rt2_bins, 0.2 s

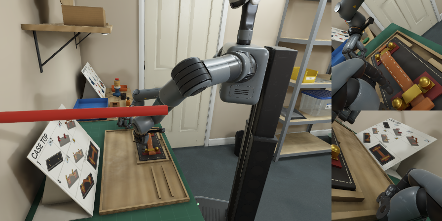R 652 -20 830, 13 40 -91, 29 86 42, 0, tips 35 62 81, 22 21 99, 6 44 75, -13 40 67. L 469 187 872, 3 -5 -100, -38 92 -6, 13, tips 17 -25 124, 25 -65 125, 6 -44 75, -13 -41 67. Base. Camera 216 1037 1440, 16 -91 -38, -98 -19 5

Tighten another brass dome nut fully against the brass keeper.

0 128 128 128 128 128 128 251 128 128 128 128 129 128 128 128 128 128 128 128 126 129 126 129 130 128 230 128 126 128 128 128 128 128 128 128 128 128 128 128 128 128
